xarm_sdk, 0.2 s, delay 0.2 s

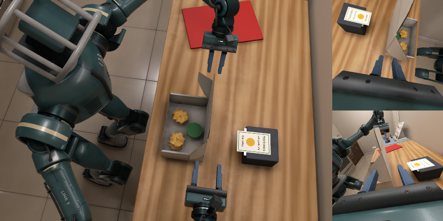R 536 -164 188, -13 97 -20, 99 13 0, 55. L 482 175 189, 6 -57 -82, -99 -13 1, 25. Base. Camera 478 -412 1098, -11 39 -91, 96 28 0
right.set_servo_cartesian([535.6, -164.2, 188.0, 179.7, -78.4, 97.7])
right.set_gripper_position(425)
left.set_servo_cartesian([481.6, 175.0, 189.3, 179.3, -35.0, -82.3])
left.set_gripper_position(192)
base.move(0.0, 0.0, 0.0)

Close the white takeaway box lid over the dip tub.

right.set_servo_cartesian([537.0, -160.6, 187.5, 179.2, -78.4, 98.3])
left.set_servo_cartesian([482.5, 172.9, 187.4, 179.3, -35.1, -82.4])
base.move(0.0, -0.2, 0.0)
